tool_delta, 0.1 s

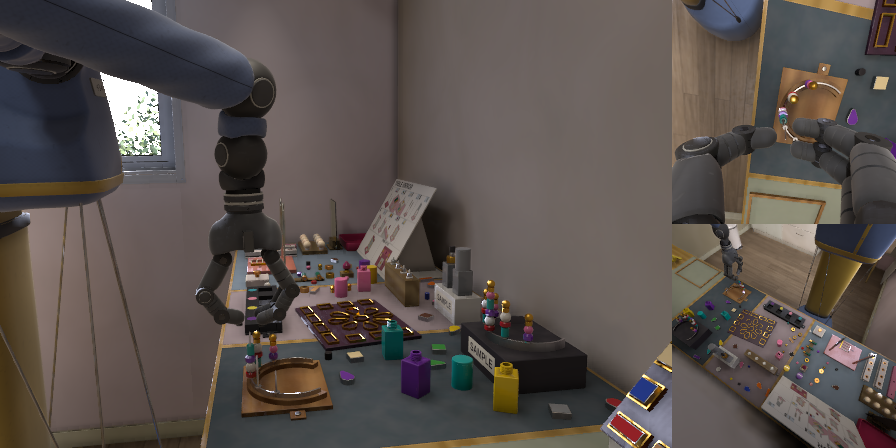R -140 276 786, 1 100 0, 96 -1 26, 16, tips 0 -20 158, 15 19 160, -15 19 160. Camera 393, 0 15 99, 100 1 0

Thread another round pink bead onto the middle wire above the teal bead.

R521512485501500493501t500500500i500501500m500500500
